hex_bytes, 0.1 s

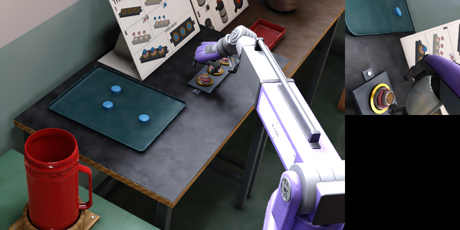R 220 1131 1603, 9 91 41, -98 2 18, 23, tips 15 19 122, 15 76 123, 7 36 87, -8 31 78, -18 32 71. Base. Camera 1200, 6 64 76, 100 -10 0

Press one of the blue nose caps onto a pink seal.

8B588D7927DA80D7ADC2B800800800800800800800800800800800800800800800800800800
